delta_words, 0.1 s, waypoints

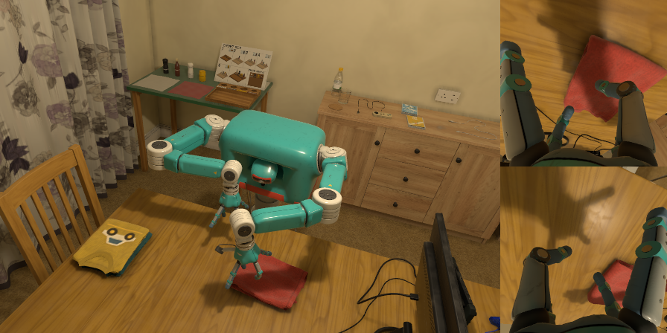R -13 950 1019, 1 99 -10, 70 -8 -71, 49, tips 0 -32 123, 96 0 109, 0 31 123, -93 0 111. L 69 941 760, 19 98 -3, -66 14 74, 48, tips 0 31 123, 96 0 109, 0 -31 123, -93 0 111. Base. Camera 1056, 4 56 83, 100 -7 0

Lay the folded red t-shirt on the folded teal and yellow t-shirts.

R right 10 down 3 near 12 ccw 2 tipright 1 open 1t500500500i500500500m500500500r497500498 L left 6 down 4 away 6 ccw 2 open 1t500500500i500500499m500499500r496500497 B500500500
